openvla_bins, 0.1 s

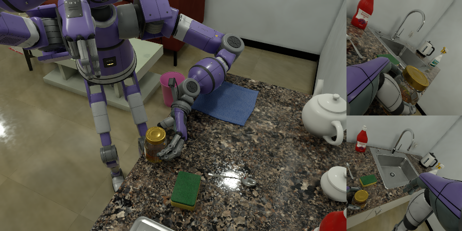R -192 -132 648, 1 70 71, 24 69 -68, 91, tips 15 -7 124, 24 97 126, 6 101 125, -10 40 66. L -55 89 815, -79 61 -11, -54 -60 59, 59, tips 16 -11 125, 20 -85 125, 3 -87 125, -13 -86 122. Camera 694, -1 -70 -71

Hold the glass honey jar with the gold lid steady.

134 139 141 128 146 146 192 128 130 128 128 128 128 128 126 128 128 128 128 119 120 131 128 133 133 118 128 128 128 128 128 128 128 128 128 128 128 128
